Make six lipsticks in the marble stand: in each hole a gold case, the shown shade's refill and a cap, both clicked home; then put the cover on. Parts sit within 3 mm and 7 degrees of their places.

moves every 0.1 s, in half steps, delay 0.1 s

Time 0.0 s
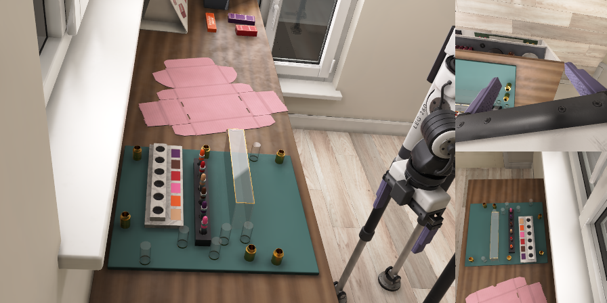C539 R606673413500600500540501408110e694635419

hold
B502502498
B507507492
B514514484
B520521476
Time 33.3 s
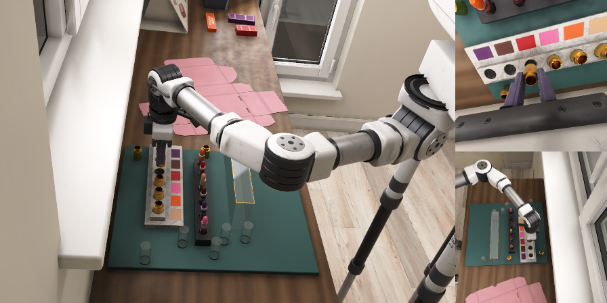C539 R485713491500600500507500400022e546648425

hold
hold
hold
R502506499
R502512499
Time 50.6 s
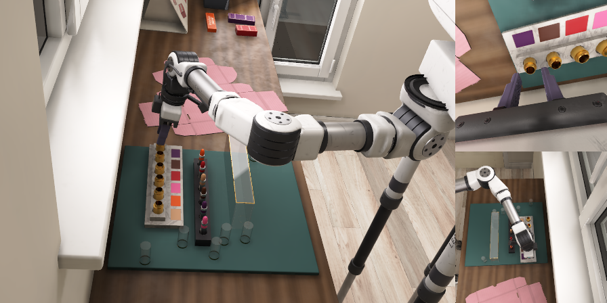C539 R483711513482598499507500400035e541643438

R543470452501500491500
R554488437501500491500
R560498430500502489500
R563502427500502489500
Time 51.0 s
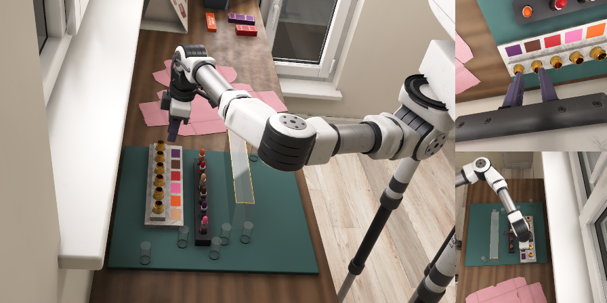C539 R492703503488599500507500400025e546639427

R565502426500500489500
R563504427500500489500
R557504434500500489500
R546506449499500492500
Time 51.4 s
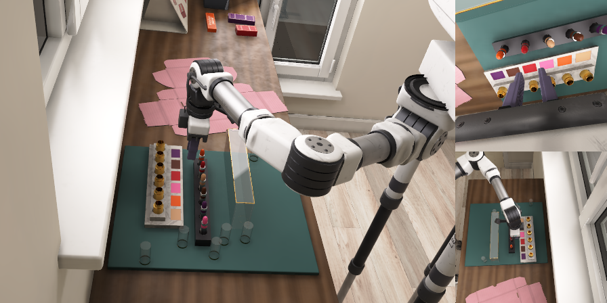C539 R506704488495600500506500400025e556639412

R528510467500500496500
R515510483
R506506493499500498500
hold
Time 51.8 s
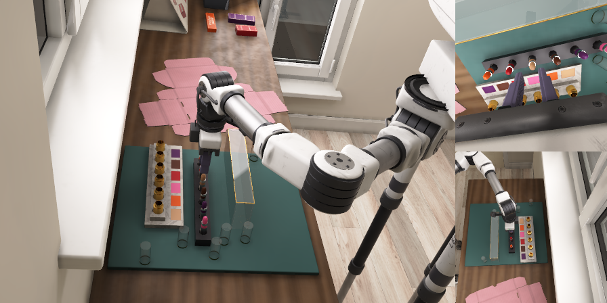C539 R513705480499600501506501400025e563639405

hold
hold
R499514498
R499528498
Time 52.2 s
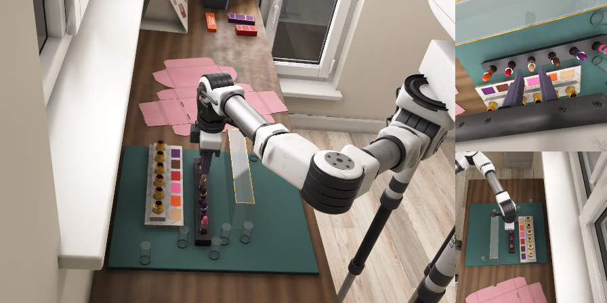C539 R513705480499600500506500400025e563639405

R499540498
R500546500
R500542500
R500530500
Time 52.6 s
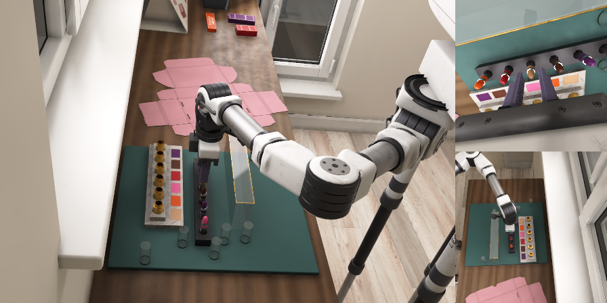C539 R513713479499600500506500400025e562643405

R500520500
R500510500
R500504500
hold
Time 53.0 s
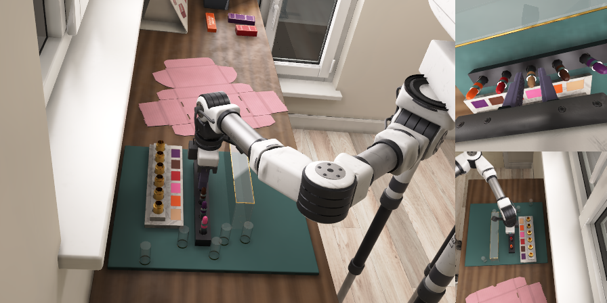C539 R513718479499600500506500400025e562645405

R500500500500500500474
hold
hold
hold
hold
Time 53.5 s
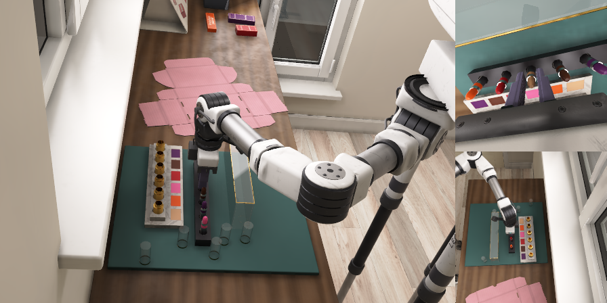C539 R513718479499600500506500400014e562646405

hold
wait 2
R500490500
R500476500
R499456498
